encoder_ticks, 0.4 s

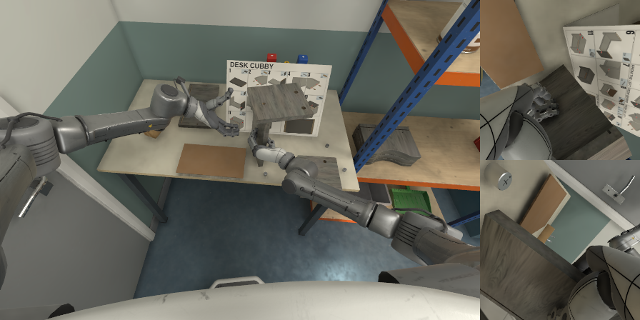R joints 18 34 -52 89 58 16 -111, 677 -129 928, 100 8 -1, -8 100 -1, 11, tips 16 34 134, 25 61 135, 7 61 135, -11 61 131. L joints 60 36 -85 68 -27 34 -95, 684 -50 1061, 9 -99 11, -1 11 99, 104, tips 6 39 115, 25 -142 113, 7 -142 113, -12 -142 109. Torso joints 899. Base. Head -5 56. Camera 127 -7 1585, 56 -5 -83, -9 -100 0
2257,2434,1454,3064,2704,2225,785,11,16,34,134,25,61,135,7,61,135,-11,61,131,2731,2462,1086,2818,1742,2433,967,104,6,39,115,25,-142,113,7,-142,113,-12,-142,109,899,0,0,2048,1990,2684

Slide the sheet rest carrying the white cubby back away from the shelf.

2258,2433,1451,3062,2705,2227,787,1,18,90,99,18,27,114,6,46,127,-11,51,127,2701,2496,1090,2889,1772,2359,1074,104,5,30,121,24,-133,119,7,-137,117,-12,-138,113,899,0,0,2048,1990,2684
